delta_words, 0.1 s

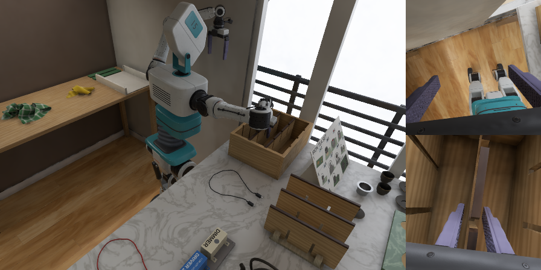R 405 896 1264, 21 94 26, 78 0 -63, 34. L 110 548 1641, 0 100 0, 66 0 -75, 128. Base. Camera 982, 2 59 81, 100 -4 0

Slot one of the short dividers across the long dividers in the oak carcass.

R left 1 up 35 tipaway 0 L right 0
